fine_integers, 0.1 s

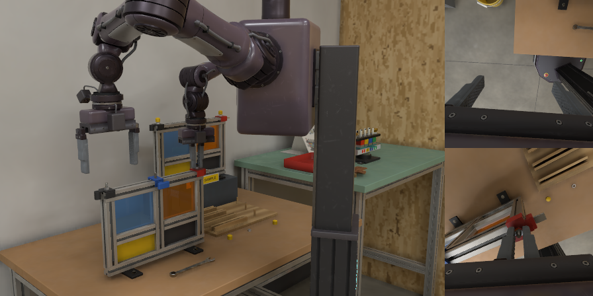R 349 -226 998, -1 1 -100, -76 -65 0, 12. L 363 305 1115, 0 0 -100, -50 -87 0, 110. Base. Camera -164 1223 1344, 28 -94 -19, -96 -28 -1
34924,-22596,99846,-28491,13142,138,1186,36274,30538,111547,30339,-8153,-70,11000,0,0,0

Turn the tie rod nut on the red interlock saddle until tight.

34939,-22731,99807,-24464,19751,76,0,36268,30525,111551,30351,-8156,-73,11000,1,-3,-1
